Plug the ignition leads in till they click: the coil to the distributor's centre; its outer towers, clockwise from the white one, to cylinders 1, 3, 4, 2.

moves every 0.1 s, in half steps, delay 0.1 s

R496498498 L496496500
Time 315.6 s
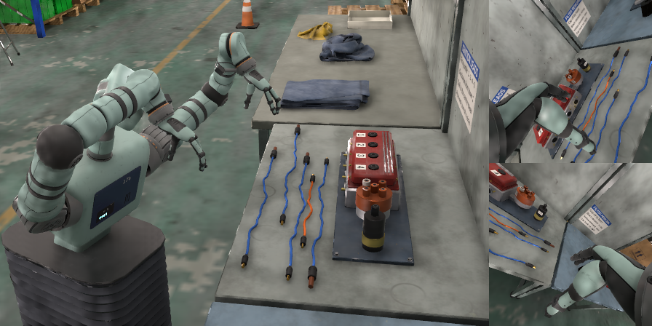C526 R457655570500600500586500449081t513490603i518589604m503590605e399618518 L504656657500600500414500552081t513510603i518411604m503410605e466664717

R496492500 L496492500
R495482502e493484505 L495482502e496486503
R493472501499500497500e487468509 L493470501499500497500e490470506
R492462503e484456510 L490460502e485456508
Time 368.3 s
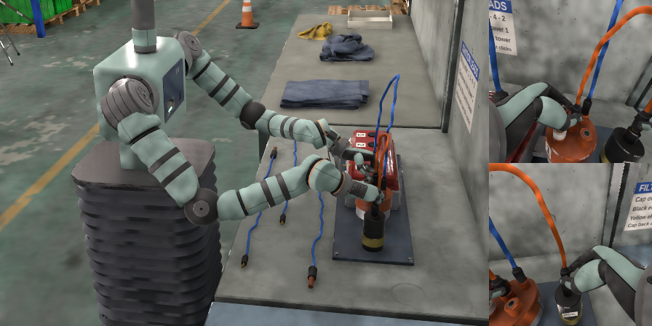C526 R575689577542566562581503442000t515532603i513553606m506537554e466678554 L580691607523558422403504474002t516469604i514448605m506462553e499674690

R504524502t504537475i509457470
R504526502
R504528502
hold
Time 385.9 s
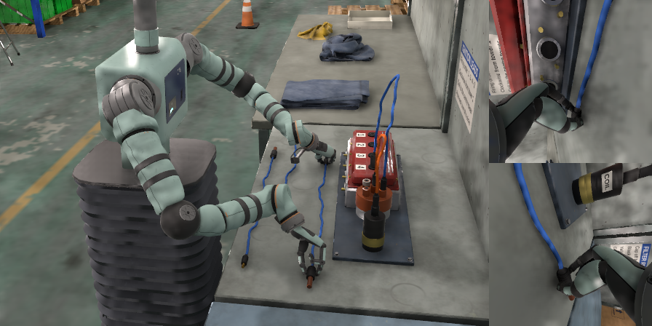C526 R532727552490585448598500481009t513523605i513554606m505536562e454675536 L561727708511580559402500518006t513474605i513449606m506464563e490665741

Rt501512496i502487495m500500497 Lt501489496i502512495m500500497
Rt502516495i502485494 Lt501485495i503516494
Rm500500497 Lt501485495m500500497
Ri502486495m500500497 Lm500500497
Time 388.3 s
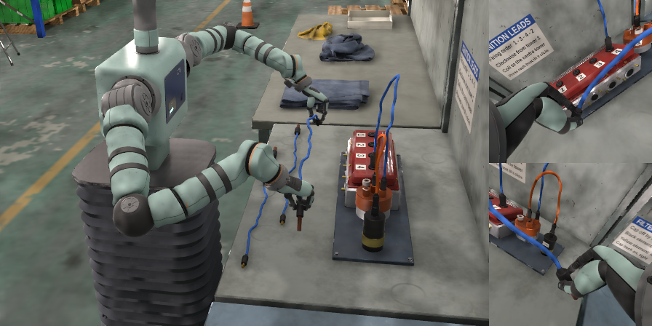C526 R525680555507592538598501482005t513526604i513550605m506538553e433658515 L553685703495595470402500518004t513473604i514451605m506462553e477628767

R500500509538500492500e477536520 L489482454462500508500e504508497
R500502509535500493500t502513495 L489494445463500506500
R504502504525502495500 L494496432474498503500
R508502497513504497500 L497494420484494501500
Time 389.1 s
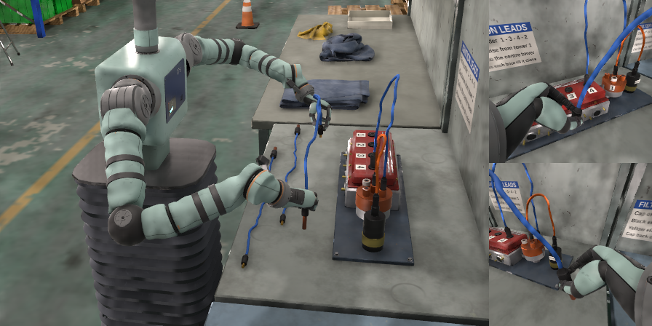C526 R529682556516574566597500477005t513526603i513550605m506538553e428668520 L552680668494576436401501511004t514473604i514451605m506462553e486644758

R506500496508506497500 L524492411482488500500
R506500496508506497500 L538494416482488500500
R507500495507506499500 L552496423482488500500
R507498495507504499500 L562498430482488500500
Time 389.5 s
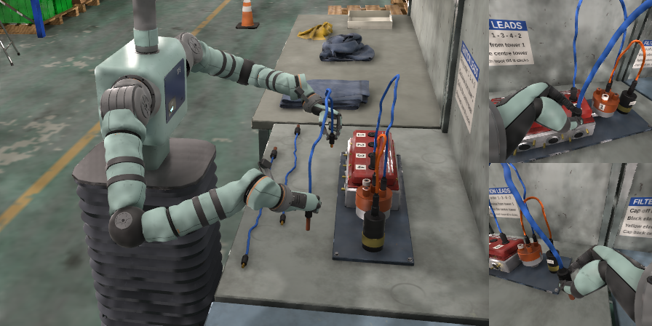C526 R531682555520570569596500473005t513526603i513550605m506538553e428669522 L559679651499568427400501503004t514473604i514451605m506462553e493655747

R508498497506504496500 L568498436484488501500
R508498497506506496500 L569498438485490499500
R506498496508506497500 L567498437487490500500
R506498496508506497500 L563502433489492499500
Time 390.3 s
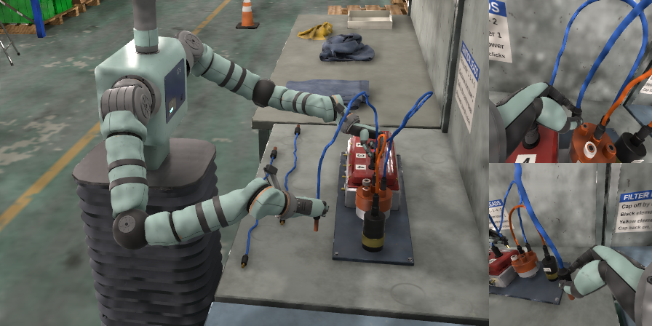C526 R536682553527561575594500466005t513526603i513550605m506538553e430673525 L586681618506556417400500492004t513473604i515451606m506462553e509662707

R508496497 L505512458
R505496498 L502508474
L499502488
R498494504
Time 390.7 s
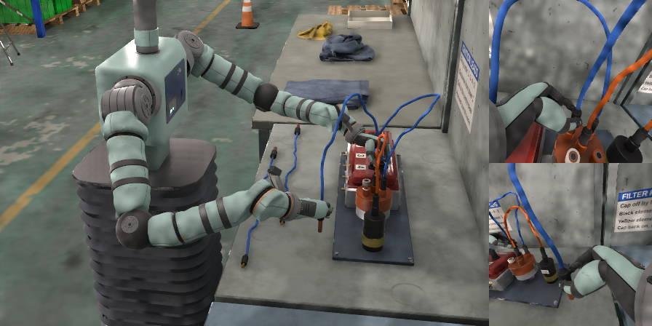C526 R537682552528560575594500465005t513526603i513550605m506538553e431673525 L587684611506556417400500492004t512473604i515451606m506462553e509663699

Rt503513496
hold
hold
hold
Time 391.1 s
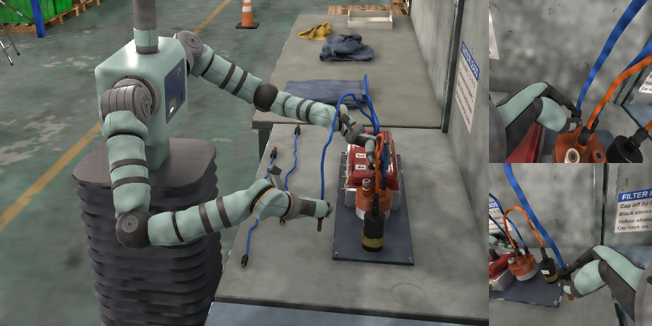C526 R537682552528561575594500465005t515526604i513550605m506538553e431673525 L587684611507556417400500492004t511473604i515451606m506462553e509663699

hold
R498496504
R497496505 L497496505
hold
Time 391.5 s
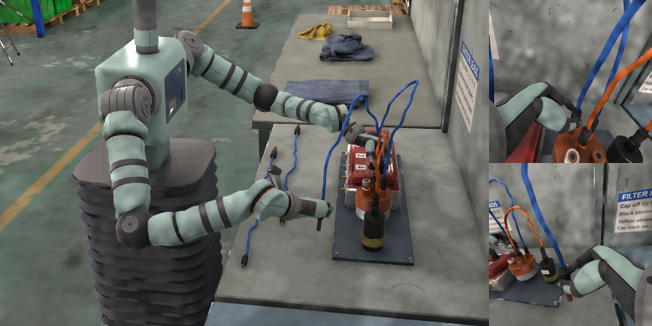C526 R537682552528561575594500465005t515526604i513550605m506538553e431673525 L587684611507556417400500492004t511473604i515451606m506462553e509663699

R498496504t500513496
hold
hold
hold
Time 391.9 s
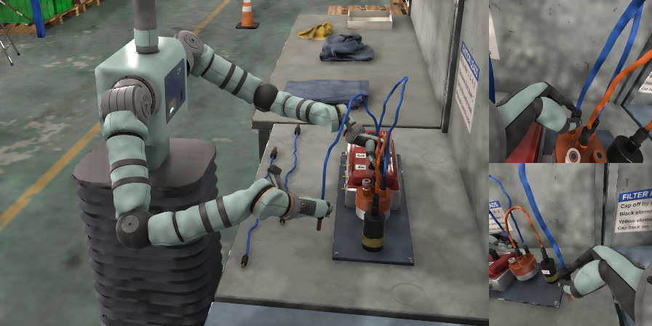C526 R537682553528561575594500465005t515526604i513550605m506538553e431673525 L587684611507556417400500492004t511473604i515451606m506462553e509663700

hold
hold
hold
hold
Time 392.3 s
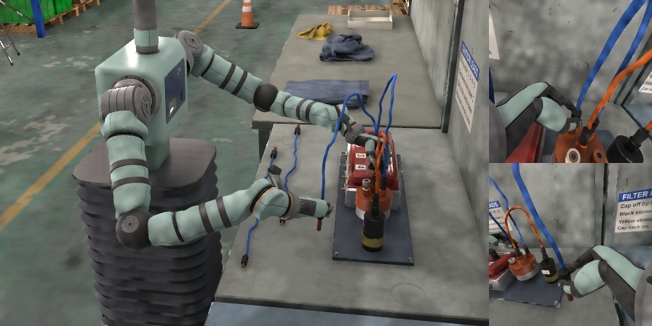C526 R537682553528561575594500465005t514526604i513550605m506538553e431673525 L587684611507556417400500492004t511473604i515451606m506462553e509663700

hold
hold
hold
hold
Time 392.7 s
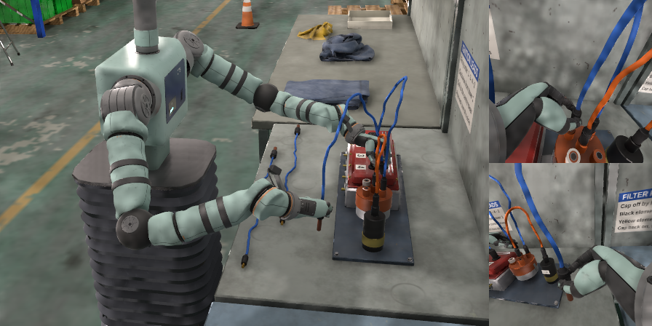C526 R537682553528561575594500465005t514526604i513550605m506538553e431673525 L587684611507556417400500492004t511473604i515451606m506462553e509663700

hold
L497502505
L496508507
L497508505
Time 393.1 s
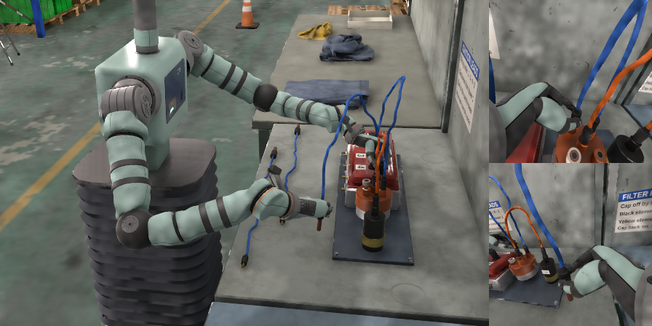C526 R537682553528561575594500465005t514526604i513550605m506538553e431673525 L587685612507556417400500492004t511473604i515451606m506462553e509663700

L498504504
L496502503
L497502501
L497502501501500503500
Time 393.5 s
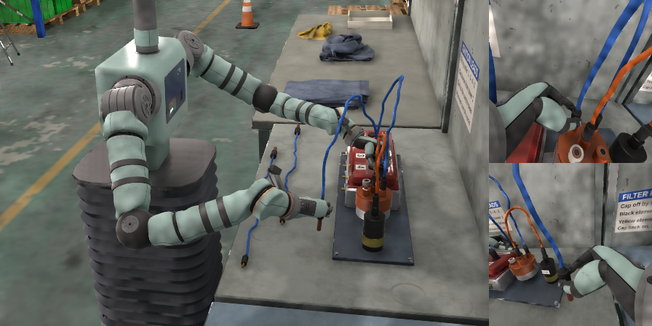C526 R537682553528561575594500465005t514526604i513550605m506538553e431673525 L587687612507556417400500492004t511473604i515451606m506462553e509664700

Rt499513496 L500502500505500507500
L503502499510500512500
L503504499511500514500
L502502501506500510500
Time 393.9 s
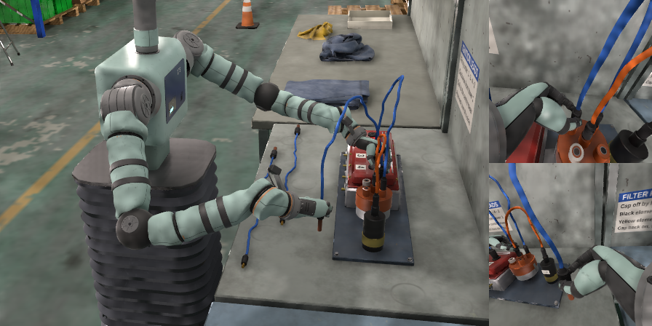C526 R537682553528561575594500465005t513526604i513550605m506538553e431673525 L587688612502561420401492492004t512473604i515451606m506462553e511660697

hold
hold
hold
L498500499504500504500t504481494i502519492
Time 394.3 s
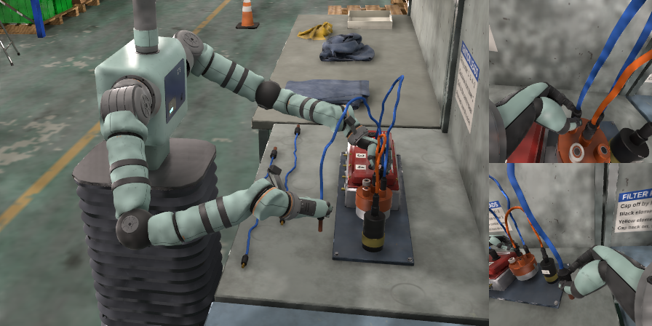C526 R537682553528561575594500465005t512526604i513550605m506538553e431673525 L588688612501561421401491492004t512473604i515451606m506462553e511660697

L499502497505500507500t505471487i504529484
L498506499504500504500t507465481i507534478
Rt502513496 L496510500t507464481
L495512502i508534477
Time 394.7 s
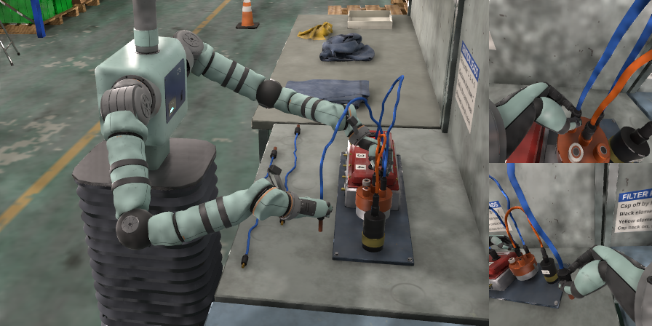C526 R537682553528561575594500465005t512526604i513550605m506538553e431673525 L588689611499564423401488492003t511473604i514452605m506462553e512658695

L495514502
L495518502e501500498
L496522500
L496520500
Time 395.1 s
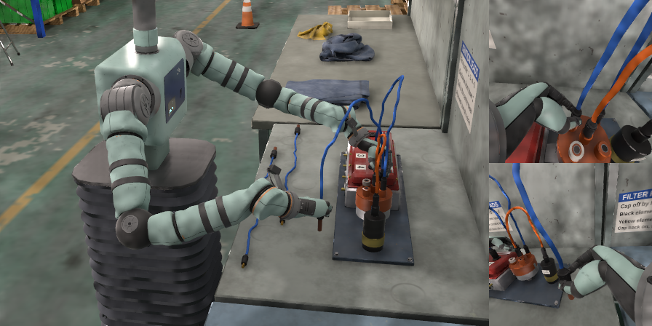C526 R537682553528561575594500465005t513526604i513550605m506538553e431673525 L588690611499563423401488491003t512473604i514452605m506462553e512658695

L496520500
L496520498
L496520498
hold
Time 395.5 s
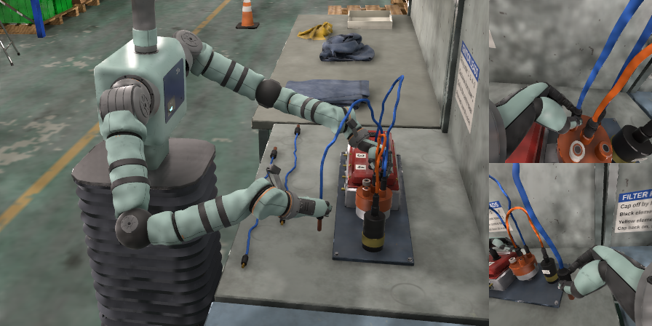C526 R537682553528561575594500465005t513526604i513550605m506538553e431673525 L588691611499563422401488492003t513473604i514452605m506462553e512658695

L496520498
hold
L496520498
hold
hold
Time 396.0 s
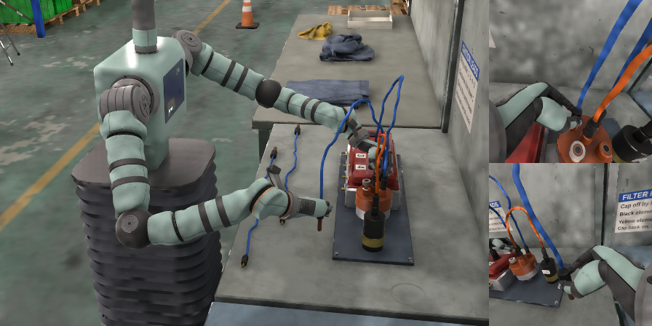C526 R537682553528561575594500465005t513526604i513550605m506538553e431673525 L588691611499563422401488492003t513473604i514452605m506462553e512658695

hold
hold
hold
L496512498
L497504501502500501500
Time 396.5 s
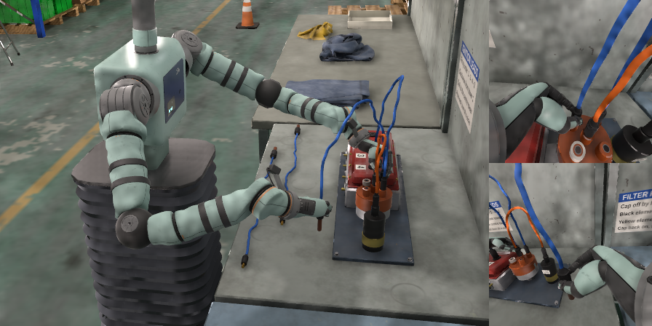C526 R537682553528561575594500465005t513526604i513550605m506538553e431673525 L588691611499563422401488492003t513473604i514452605m506462553e512658695

L497498501500500500500
L496492503
L496492503
hold
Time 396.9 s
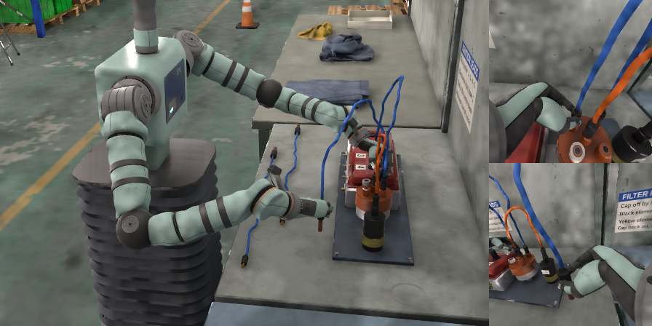C526 R538682552528561575594500465005t513526604i513550605m506538553e431673525 L588690611499563423401488492003t511473604i514452605m506462553e512658696

L496494503498500499500
Rt503513496
hold
Rt503516495i503485494 Lt506472487i506527485
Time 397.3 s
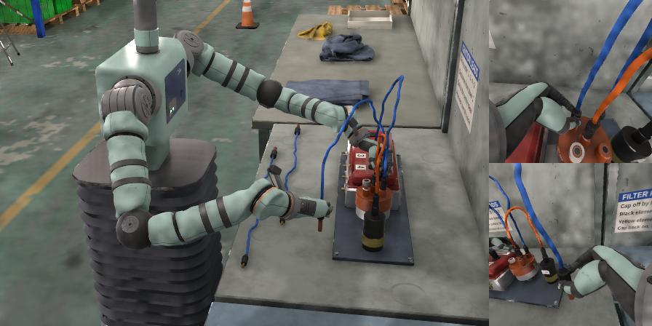C526 R537682553528561575594500465006t514526604i513550605m506538553e431673525 L588690611499563422401488492003t511473604i513452605m506462553e512658696

Rt502518494i503483493 Lt502490497i502510496
Rt502519494i503482493 Lt500501500i500499500
Ri502481492 Lt500501500i500499500
Rt501518494 Lt501502500i500499500
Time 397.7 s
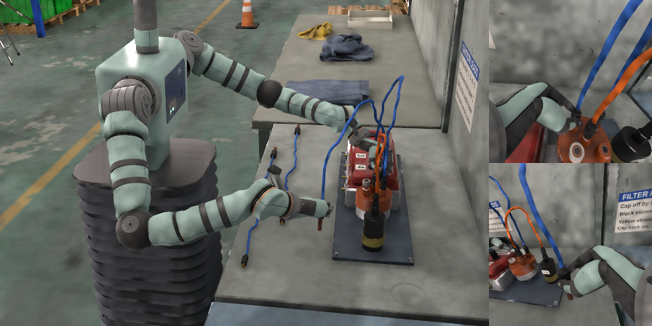C526 R537682553528561575594500465005t515527604i514550605m506538553e431673525 L588690611499563422401488492005t511474604i514451605m506462553e512658696

L498496504t501502500i500499500
Rt504517494i493481491 Lt501505500i500495500m500500501
Rt509517494i492482491 Lt501505500i499493499m500501504
Lt501503500i499494500m500501503
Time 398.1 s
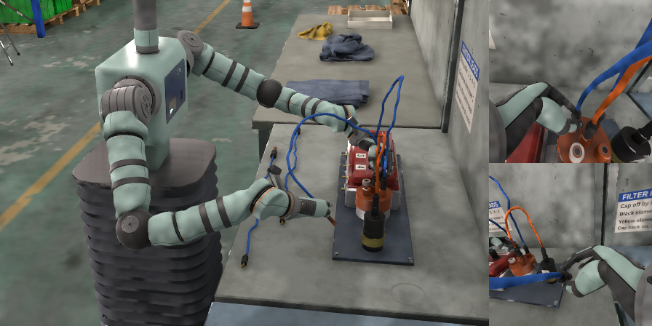C526 R537682553528561575594500465001t508529603i523547605m506538553e431673525 L588689611499563422401488492009t511477604i513448606m506462553e512658696

Rt513518493i500482491 Lt501500500m500501506
R497496505t509519492i503484493 L497496505i500499500
R493496519 L496486516
R487498534t499519493 L496476531m499499503
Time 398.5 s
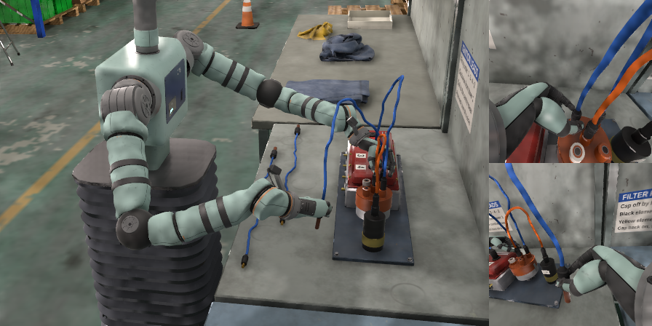C526 R537682553528561575594500465004t519526604i514548605m506538553e431673525 L588689611499563422401488492014t512479604i512442606m506464559e512658696

R481498551t496517494i501482492e491520518 L485468548m499500502
R476498566501502498500 L472466560
R472500578500508500500 L456472565498502499500m500500501
R471502584500514500500 L440480566499502497500
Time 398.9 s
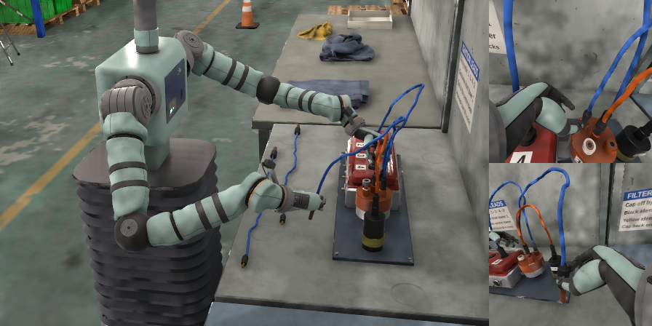C526 R533682565529560574593500464004t519527604i516550605m506538553e428678530 L584683622499563422401489492014t512479604i513442605m505464562e510659712

R470500581500522500500 L428488567497502496500
R472498578500526500500 L425492565496504496500
R479496572500528500500e496560601 L424494563494506495500
R486494569500530500500e503556611 L425496561494506495500
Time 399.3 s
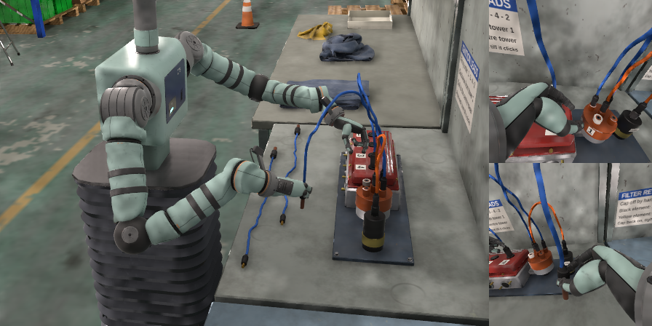C526 R528683580540560569587500450004t517527604i516550605m506538553e425687541 L571681634500562421401491493014t512479604i513442605m505464562e502663726

R496490567500530500500e512542611 L426496559494506495500
R504486563500530500500e525526593 L427496557495506493500
R515478559500530500500e543510566 L428496555495506493500
R524476555500528500500e556502548 L431496553496506496500
